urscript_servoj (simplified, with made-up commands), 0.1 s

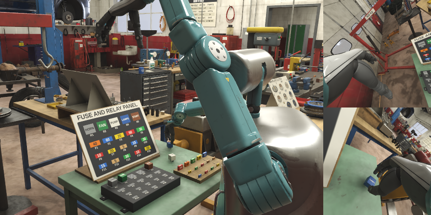R joints 103 90 -113 77 59 -50 64, 414 -723 53, 1 -2 -100, 49 -87 2, 39, tips 15 20 124, 24 74 125, 6 74 125. L joints 155 -20 -63 11 71 -108 32, 454 -19 608, 10 0 -100, -100 0 -10, 96, tips 15 12 123, 21 -106 124, 4 -106 125. Torso joints 295. Base. Camera 171 824 639, 18 -95 -25, -98 -19 2
right: servoj([1.8058, 1.5735, -1.9730, 1.3353, 1.0248, -0.8792, 1.1128])
right: rq_move(151)
right: set_thumb([0.015, 0.020, 0.124])
right: set_index([0.024, 0.074, 0.125])
right: set_middle([0.006, 0.074, 0.125])
left: servoj([2.7102, -0.3508, -1.0931, 0.1960, 1.2343, -1.8852, 0.5512])
left: rq_move(0)
left: set_thumb([0.015, 0.012, 0.123])
left: set_index([0.021, -0.106, 0.124])
left: set_middle([0.004, -0.106, 0.125])
set_torso([0.295])
set_base([0.000, 0.000, 0.0000])

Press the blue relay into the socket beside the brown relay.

right: servoj([1.7878, 1.5579, -1.9846, 1.3164, 1.0283, -0.8533, 1.1269])
right: rq_move(157)
right: set_thumb([0.015, 0.022, 0.124])
right: set_index([0.024, 0.072, 0.125])
right: set_middle([0.006, 0.072, 0.125])
set_base([0.000, 0.000, 0.0001])
